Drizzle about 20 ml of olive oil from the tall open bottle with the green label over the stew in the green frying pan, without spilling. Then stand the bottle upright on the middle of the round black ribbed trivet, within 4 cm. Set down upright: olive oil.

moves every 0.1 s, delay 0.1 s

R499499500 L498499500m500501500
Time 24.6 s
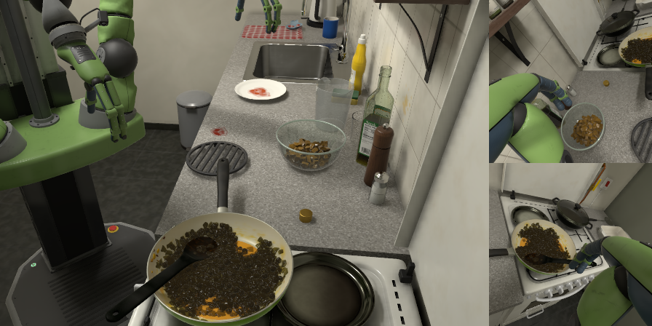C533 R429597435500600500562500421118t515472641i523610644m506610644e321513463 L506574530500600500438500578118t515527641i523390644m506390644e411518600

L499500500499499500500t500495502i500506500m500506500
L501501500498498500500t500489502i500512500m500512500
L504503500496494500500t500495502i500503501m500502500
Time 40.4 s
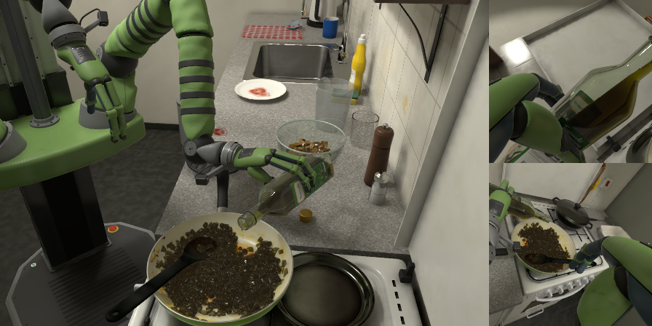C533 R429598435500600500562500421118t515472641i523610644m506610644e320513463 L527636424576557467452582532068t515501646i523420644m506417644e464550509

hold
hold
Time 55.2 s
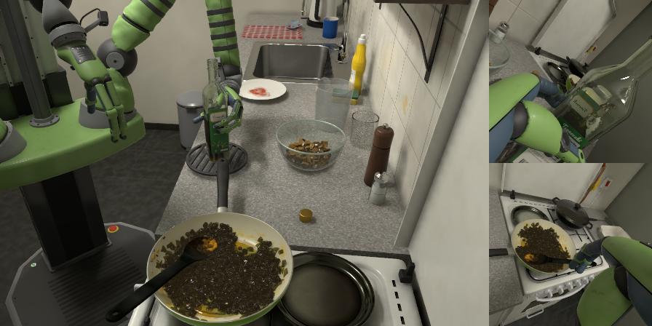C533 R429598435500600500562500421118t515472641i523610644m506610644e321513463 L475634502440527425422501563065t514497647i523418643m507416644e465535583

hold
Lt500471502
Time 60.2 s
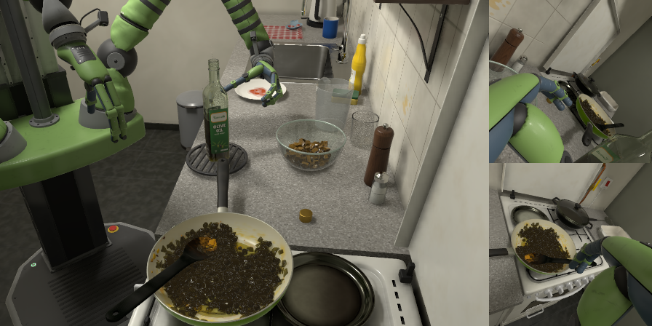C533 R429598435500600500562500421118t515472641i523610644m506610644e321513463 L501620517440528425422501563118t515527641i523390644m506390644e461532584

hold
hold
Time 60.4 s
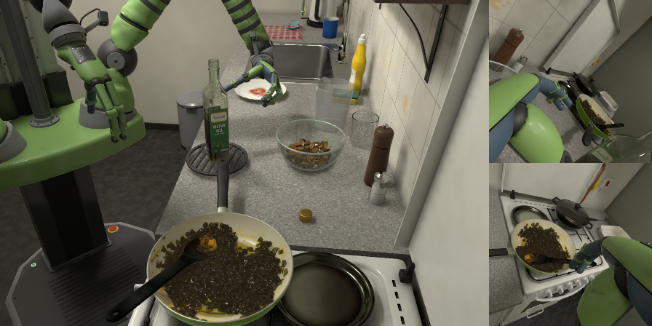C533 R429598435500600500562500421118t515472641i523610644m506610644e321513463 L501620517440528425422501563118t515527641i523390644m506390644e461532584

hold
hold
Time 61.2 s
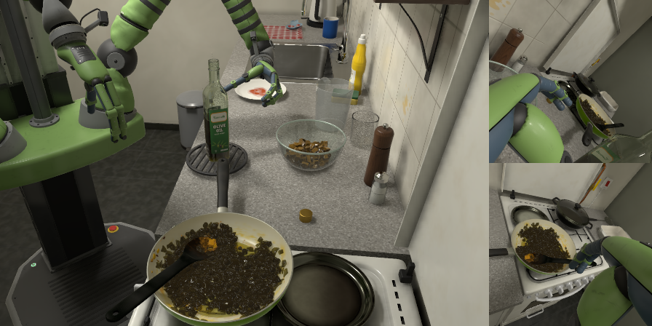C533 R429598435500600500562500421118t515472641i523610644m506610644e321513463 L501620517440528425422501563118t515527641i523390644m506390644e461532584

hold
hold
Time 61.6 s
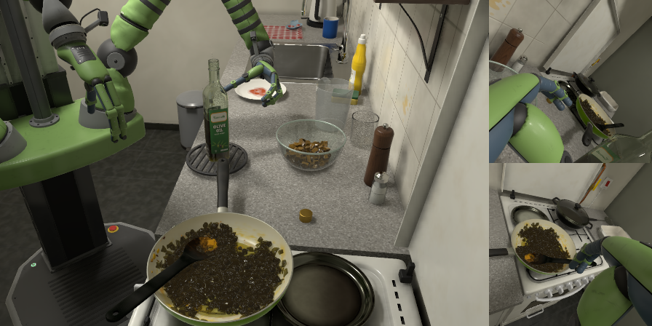C533 R429598435500600500562500421118t515472641i523610644m506610644e321513463 L501620517440528425422501563118t515527641i523390644m506390644e461532584

hold
hold
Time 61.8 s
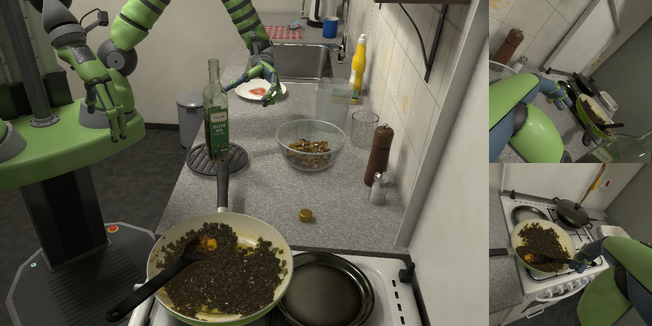C533 R429598435500600500562500421118t515472641i523610644m506610644e321513463 L501620517440528425422501563118t515527641i523390644m506390644e461532584

hold
hold
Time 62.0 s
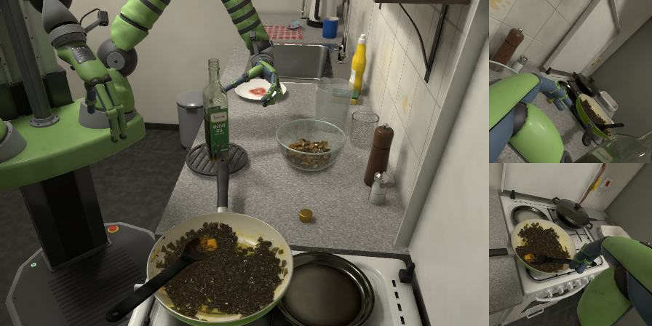C533 R429598435500600500562500421118t515472641i523610644m506610644e321513463 L501620517440528425422501563118t515527641i523390644m506390644e461532584

hold
hold
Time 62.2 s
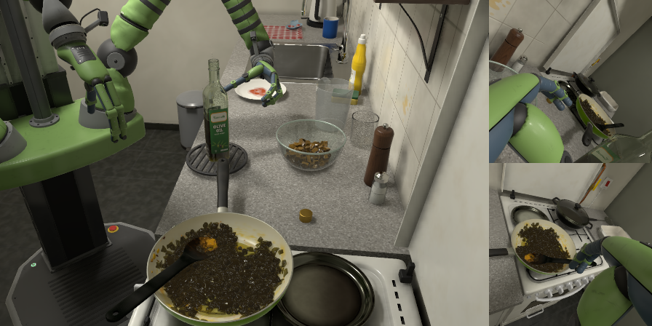C533 R429598435500600500562500421118t515472641i523610644m506610644e321513463 L501620517440528425422501563118t515527641i523390644m506390644e461532584

done
